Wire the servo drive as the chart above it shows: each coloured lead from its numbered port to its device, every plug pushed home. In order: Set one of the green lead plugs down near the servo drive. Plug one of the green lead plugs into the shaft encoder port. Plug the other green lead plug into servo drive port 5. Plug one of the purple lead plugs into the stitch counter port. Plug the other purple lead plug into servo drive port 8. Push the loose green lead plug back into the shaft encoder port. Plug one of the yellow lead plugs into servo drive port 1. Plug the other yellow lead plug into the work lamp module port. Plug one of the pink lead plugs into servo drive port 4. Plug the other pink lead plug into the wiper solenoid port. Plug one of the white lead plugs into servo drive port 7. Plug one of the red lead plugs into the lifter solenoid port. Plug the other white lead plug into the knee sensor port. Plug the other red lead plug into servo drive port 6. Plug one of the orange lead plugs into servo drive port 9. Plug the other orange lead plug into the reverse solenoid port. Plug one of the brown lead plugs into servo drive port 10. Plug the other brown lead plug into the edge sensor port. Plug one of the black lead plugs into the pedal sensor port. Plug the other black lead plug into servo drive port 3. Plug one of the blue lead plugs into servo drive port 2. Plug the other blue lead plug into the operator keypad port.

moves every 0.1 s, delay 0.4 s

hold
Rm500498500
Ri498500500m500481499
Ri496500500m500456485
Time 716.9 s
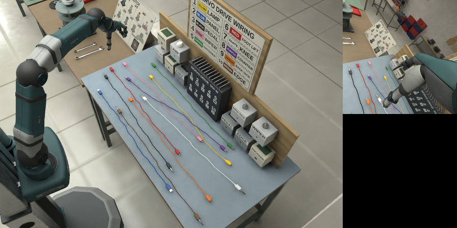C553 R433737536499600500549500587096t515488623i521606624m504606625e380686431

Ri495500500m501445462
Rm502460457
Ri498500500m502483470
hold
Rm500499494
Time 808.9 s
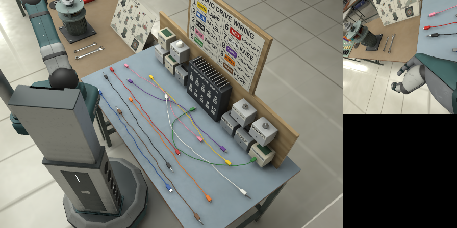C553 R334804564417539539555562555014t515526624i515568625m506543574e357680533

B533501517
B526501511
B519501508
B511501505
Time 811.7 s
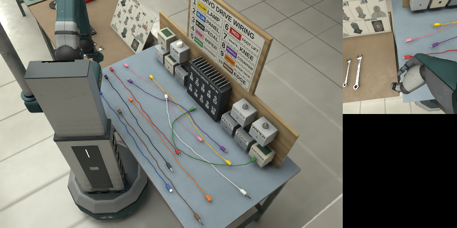C553 R388813584445571545579562500014t515526624i515568625m506543574e394671562

R565500472499519498500
R563500466499519498500
R560500461499519498500
R557500456499519498500
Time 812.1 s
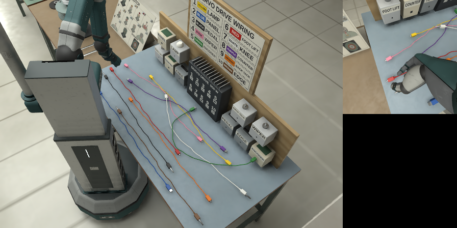C553 R417813577460573556577559477014t515526624i515568625m506543574e416671556

R554500452499519497500
R551500449500518496500
R548501447501518494500
R547502446502518491500
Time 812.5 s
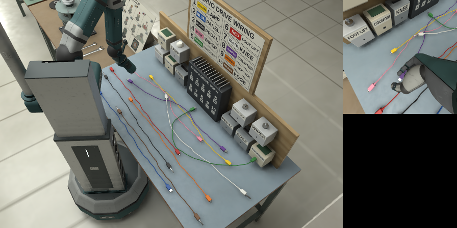C553 R444813560481575564567557453014t515526624i515568625m506543574e434671543

R546503446502516487500
R546503446502515482500
R546504447502514478500
R547505449500512476500
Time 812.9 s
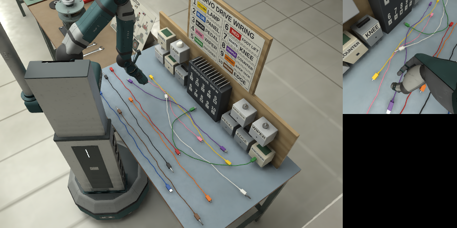C553 R465814539505574567559552438014t515526624i515568625m506543574e448673526

R549505452498510476500
R551505455496508476500
R551507460495507477500
R547516470496505482500
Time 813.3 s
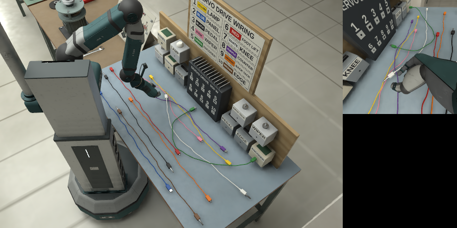C553 R486815519539566564560535428014t515526624i515568625m506543574e461684509

R540524481496502487500
R528524492497500492500
R516520498
R506511500500500498500
